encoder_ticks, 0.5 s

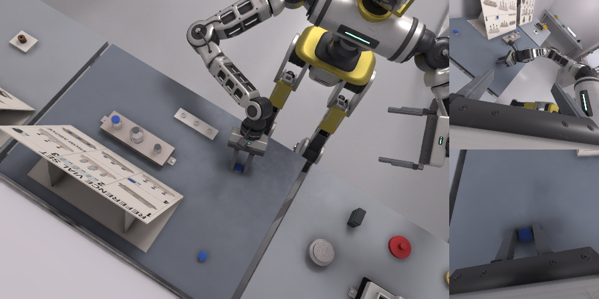R joints 57 42 -71 110 -142 74 56, 512 -136 19, 56 11 -82, 18 -98 0, 32. L joints 57 48 -14 110 -62 88 0, 392 151 340, 8 -89 -45, -89 -26 36, 110. Torso joints 386. Base. Camera 920 -131 1088, -38 -6 -92, -43 89 12
2694,2525,1243,3303,429,2886,2682,32,2701,2595,1884,3297,1342,3044,2047,110,386,0,0,2048

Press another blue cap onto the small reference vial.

2695,2524,1243,3302,431,2888,2681,19,2701,2595,1884,3297,1342,3044,2047,110,386,0,0,2048
